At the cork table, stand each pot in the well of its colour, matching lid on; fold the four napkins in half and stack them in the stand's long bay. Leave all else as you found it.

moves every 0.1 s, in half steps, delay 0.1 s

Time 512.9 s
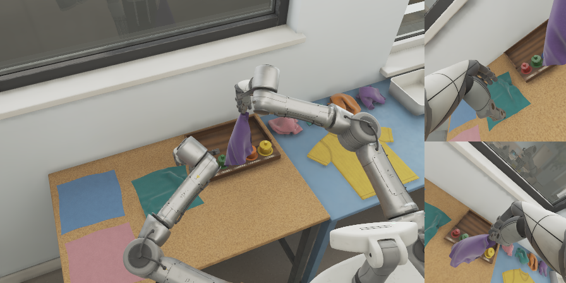C547 R526730512500600500463500593000t518545634i524556636m509552636r489551632e615718468 L476775480502600495537495407075t511495634i525404636m506403636r488403632e450755382

Rt504535482
Rt504535482
R504500498500498500500t504535482 Lt500497500m500503500r500503500
R504500496500496500500t504535482 L502498498t501494500i500504500m500507500r500506500
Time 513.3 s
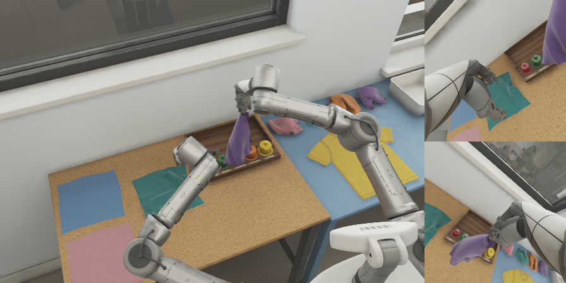C547 R526730512500600500463500593000t518545634i524556636m509552636r489551632e615718468 L476775480502600495537495407075t511495634i525404636m506403636r488403632e450755382

R504502494500490500500t504535482 Lt501491500i500508500m500505500r500509500
R506504492500484500500t504535482 L502500496t501496500i500509500m500505500r500504500
R506508490500480502500t504535482 L502500494t501496500i500502500m500505500r500504500
R506510486500476502500t504535482 L502500494i500502500
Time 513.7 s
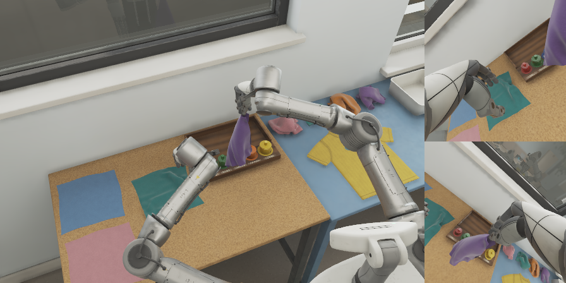C547 R526731511500600500455500589000t518545634i524556636m509552636r489551632e616719469 L476776479502600495537495407060t512488634i525412636m506410636r489411632e450755382

R506510484500470500500t504535482 L502500494502500500500t500492499i499504499m500502499
R506512484500468500500t504535482 L502502494t500501500i500501500
R506512482500468500500t504535482 L500502494t500501500i500500499
R506514484498468500500t504535482 L500500494500500502500i500499500
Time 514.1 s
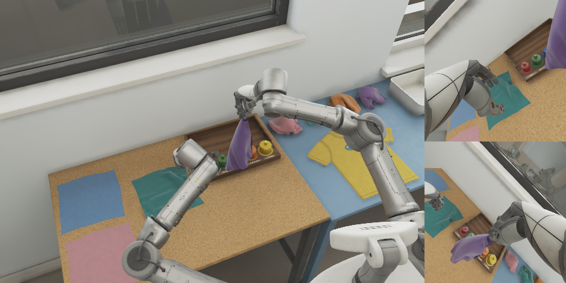C547 R526734507500600501436499577000t518547634i524556636m508549635r489551632e622722472 L476776479502600496537496407054t513484634i525414636m506413635r489413632e449756381

R506512484498468500500t504533482 L502500492m500500501
R506512484498468500500t504533482 L502502492
R506512484500466502500t504533483 L502502494502500500500
R506512484500468502500t504533483 L502500494
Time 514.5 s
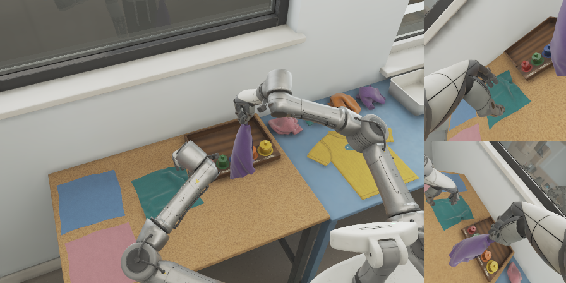C547 R527737504500600500419500559000t518547634i524556636m507548634r489551632e625726474 L475777477501600496537496407056t513485634i525413635m506413636r489413632e448756379

R506512484498468500500t504533483 L502500494
R508512484498468500500t504533483e506514506 L500502494
R506514484500468500500t504533483e504516506 L500502494
R506512484500468500500t504532483e504516504 L502500494502500502500
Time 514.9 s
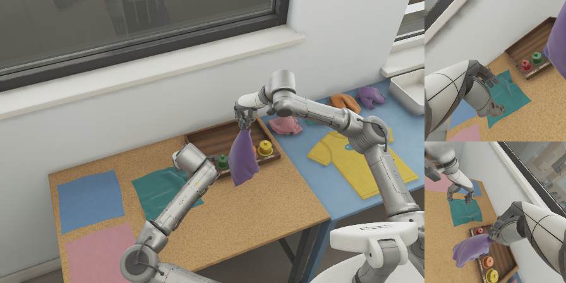C547 R527741500500600501406500535000t518548634i524556636m508548634r489551632e629731477 L475778476501600497537497407056t513485634i525413635m506413636r489413632e448757378

R506514482498466500500t504532483 L502500494
R506512484498468500500t504532483 L500502492
R506512484500468500500t504532482
R506512484500468500500t504532482 L502500494502500500500
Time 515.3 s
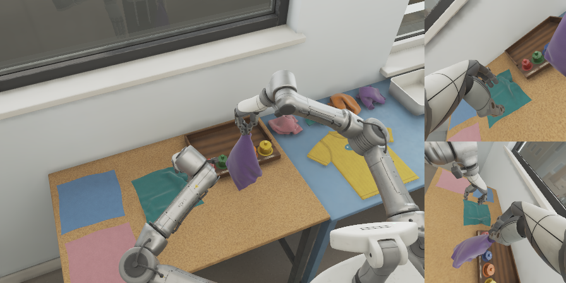C547 R528744497500600500401500514000t518548634i524556636m508548634r489551632e629733477 L475779475500600498537498407056t513485634i525413635m506413636r489413632e447757376

R506512484498468500500t504532483 L502500494
R506512484498468500500t504532483 L502502492
R506514484500466500500t504532483 L500502492
R506514482500466500500t504532483 L500502494
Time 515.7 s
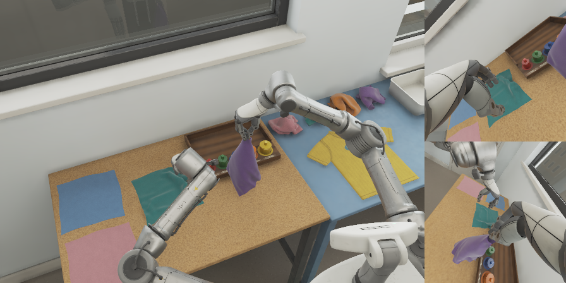C547 R528747494500600500401500489000t518548634i524556636m508548634r489551632e628737478 L474779474501600499537499407056t513485634i525413635m506413636r489413632e447758375

R506512484500468500500t504532483 L502500494502502500500
R506510484500470500500t504532483 L502500494
R506510486500474500500t504532483 L502500494
R504508488498478500500t504532483 L502500496
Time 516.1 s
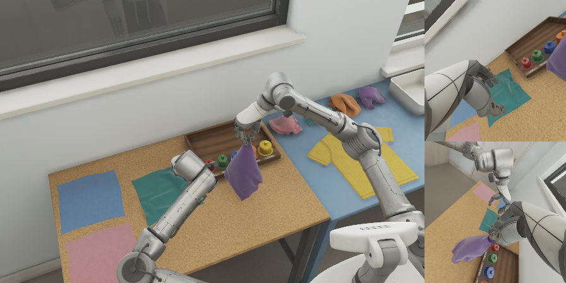C547 R529750491500600501406500466000t518548634i524556636m508548634r489551632e625740478 L474780473501600500537499407056t513485634i525413635m506413636r489413632e446758373

R504506492498482500500t504532483 L502498496500500502500
R504504494500488500500t504532483
Rt504532483 L502498498
R504498496500498498500t504532483
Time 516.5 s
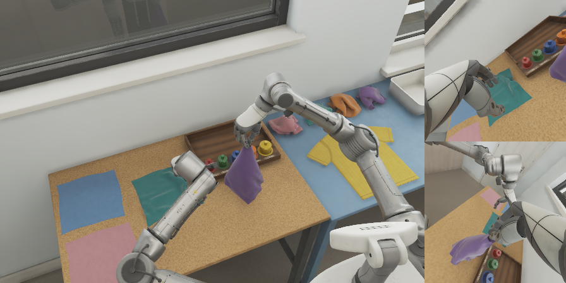C547 R529751490499600500411500455000t518548634i524556636m508548634r489551632e623741478 L474780473500600500537500407056t513485634i525413635m506413636r489413632e446758372

Rt504532483
Rt504532483
Rt504532483
Rt504532483 L504498498
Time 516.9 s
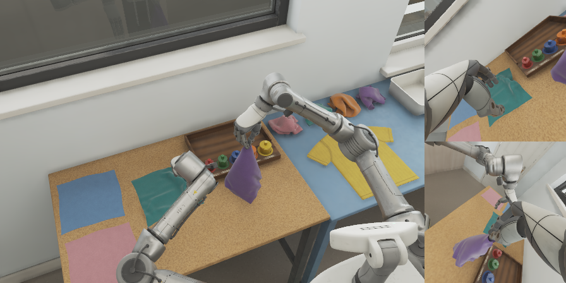C547 R529751489500600500411500455000t518548634i524556636m508548634r489551632e623741478 L474780473500600500537500407056t513485634i525413635m506413636r489413632e446758372

Rt504532483
Rt504532483
Rt504532483
Rt504532483
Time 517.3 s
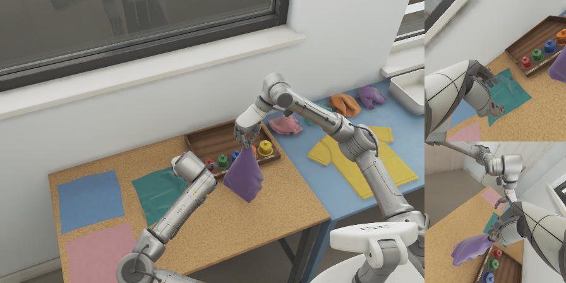C547 R529751489500600500411500455000t518548634i524556636m508548634r489551632e623741478 L474780473500600500537500407056t513485634i525413635m506413636r489413632e446758372

Rt504532483
Rt504532483
Rt504532483
Rt504532483
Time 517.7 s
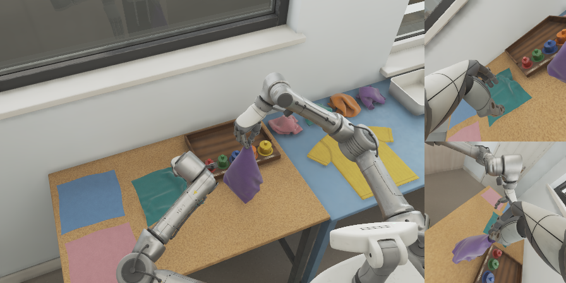C547 R529751489500600500411500455000t518548634i524556636m508548634r489551632e623741478 L474780473500600500537500407056t513485634i525413635m506413636r489413632e446758372

Rt504532483
Rt504532483
Rt504532483
Rt504532483
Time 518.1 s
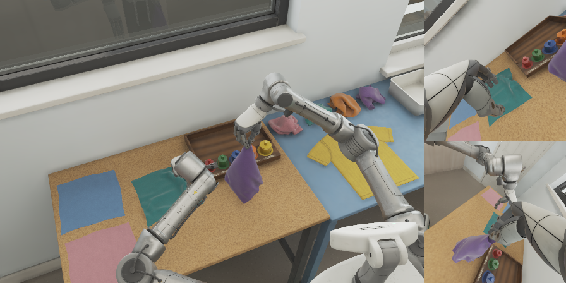C547 R529751489500600500411500455000t518548634i524556636m508548634r489551632e623741478 L474780473500600500537500407056t513485634i525413635m506413636r489413632e446758372

Rt504532483
Rt504532483
Rt504532483
Rt504532483
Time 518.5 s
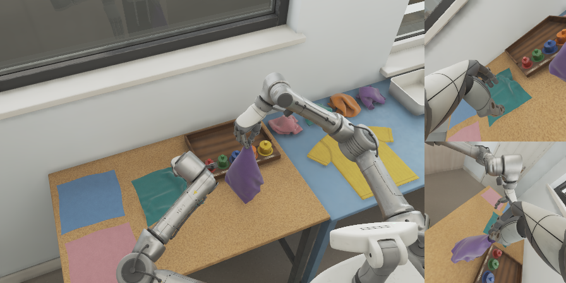C547 R529751489500600500411500455000t518548634i524556636m508548634r489551632e623741478 L474780473500600500537500407056t513485634i525413635m506413636r489413632e446758372

Rt504532483
Rt504532483
Rt504532483
Rt504532483
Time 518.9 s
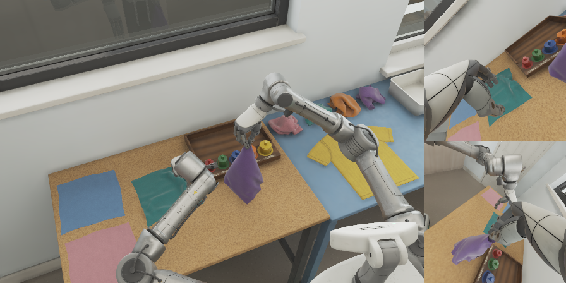C547 R529751489500600500411500455000t518548634i524556636m508548634r489551632e623741478 L474780473500600500537500407056t513485634i525413635m506413636r489413632e446758372

Rt504532483
Rt504532483
Rt504532483
Rt504532483
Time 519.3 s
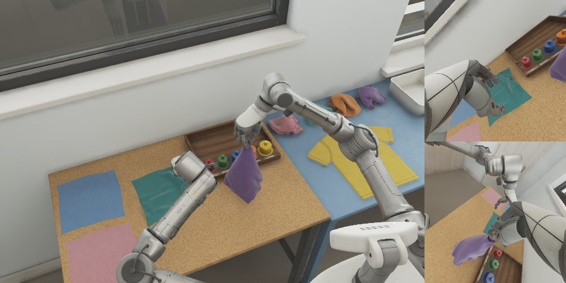C547 R529751489500600500411500455000t518548634i524556636m508548634r489551632e623741478 L474780473500600500537500407056t513485634i525413635m506413636r489413632e446758372

Rt504532483
Rt504532483
R504498498500498502500t504532483 L504498500502500498500
R506498498500494502500t504532483 L508500500502500496500
R510498498500490500500t504532483 L514500498502500494500
R514498498500484500500t504532483 L518502498504500490500
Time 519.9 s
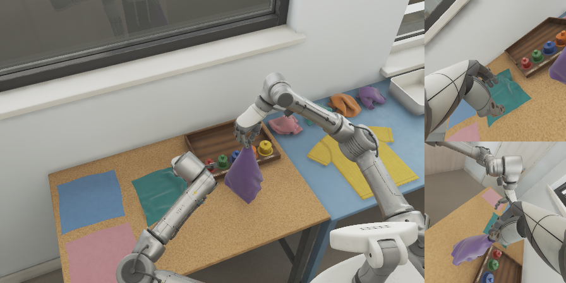C547 R529751489500600500412500453000t518548634i524556636m508548634r489551632e623741478 L474780473501600501537500407056t513485634i525413635m506413636r489413632e446759372

R518498498500480500500t504532483 L522502499506500486500
R522498499500476500500t504532483 L528504499508500484500
R524496499500472500500t504532483 L532506499508500482500
R526496497500470500500t504532483 L532506501508500480500
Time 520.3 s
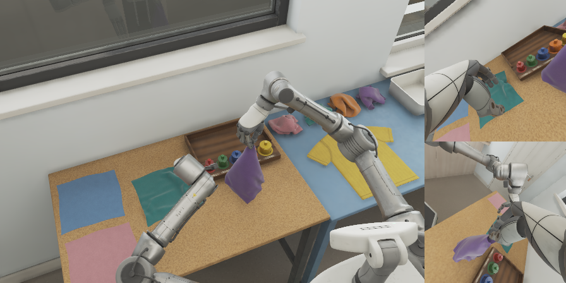C547 R532751489500600500419500441000t518548634i524556636m508549634r489551632e622741477 L479781473511599504537500407056t513485634i525413635m506413636r489413632e445761371

R526496497500468500500t504532483 L534506499510500480500
R526496499500468498500t504532483e482488492 L534506499510500480500
R524496497500470498500t504532483e486480492 L532506499508498480500
R524496497500470500500t504532483e492474492 L534508499507500478500
